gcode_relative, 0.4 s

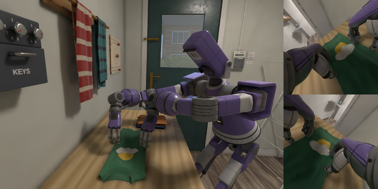R 657 -112 51, -4 4 -100, 42 91 2, 46, tips 15 16 124, 21 77 125, 4 78 126, -12 78 122. L 543 -35 51, 9 -5 -99, -64 -77 -2, 46, tips 15 -17 124, 21 -77 126, 4 -78 126, -13 -78 122. Base. Camera 863 583 449, -43 -88 -21, -90 43 2

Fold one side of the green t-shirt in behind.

T1 G91 G1 X0.7 Y1.0 Z-10.5 A0.0 B0.1 C1.6 S46.5
T2 G91 G1 X0.8 Y-7.9 Z-10.0 A-0.1 B0.0 C1.6 S46.0
